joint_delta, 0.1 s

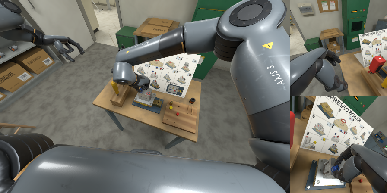R joints 109 20 -102 87 -98 85 -51, 482 64 972, -1 0 -100, 75 -66 -1, 4, tips 15 30 123, 24 58 124, 6 44 67, -13 40 59. L joints 104 98 -112 82 151 -54 -19, 577 434 1114, -10 -49 -87, -98 21 0, 61, tips 17 -8 124, 27 -85 125, 6 -86 124, -13 -40 67. Torso joints 691. Base. Head 5 56. Camera 121 7 1433, 56 5 -83, 9 -100 0

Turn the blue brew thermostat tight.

R467433510357598617651496t503514496i499490496m500500497r500501499 L500499500500500500501501t500500500i500500500r500499499 B500500500
